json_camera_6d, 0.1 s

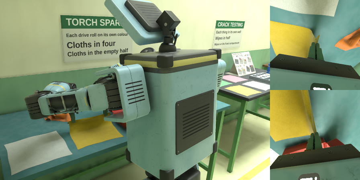R -187 148 1358, -1 86 51, -56 -42 71, 3. L -361 176 1254, -1 87 49, -50 -43 75, 2. Base. Camera 665, 4 -95 -32
{"right": {"position": [-0.187, 0.148, 1.358], "rotation": [-0.826, 0.275, -0.493, -0.564, -0.425, 0.708], "gripper": 0.003}, "left": {"position": [-0.361, 0.176, 1.254], "rotation": [-0.866, 0.239, -0.440, -0.501, -0.430, 0.751], "gripper": 0.002}, "base": [0.000, 0.000, 0.000]}

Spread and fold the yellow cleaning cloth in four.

{"right": {"position": [-0.174, 0.145, 1.337], "rotation": [-0.829, 0.273, -0.488, -0.558, -0.466, 0.686], "gripper": 0.006}, "left": {"position": [-0.349, 0.173, 1.233], "rotation": [-0.868, 0.239, -0.436, -0.496, -0.465, 0.733], "gripper": 0.000}, "base": [0.000, 0.000, 0.000]}
